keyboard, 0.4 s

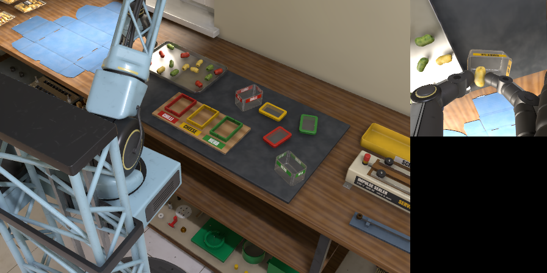R -245 1006 1439, -2 100 -1, -86 -2 -50, 15, tips 0 -19 176, 30 114 166, 0 19 178, -30 114 166. Base. Camera 1119, 0 70 71, 100 0 0

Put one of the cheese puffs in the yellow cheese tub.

> f2 w1 x3
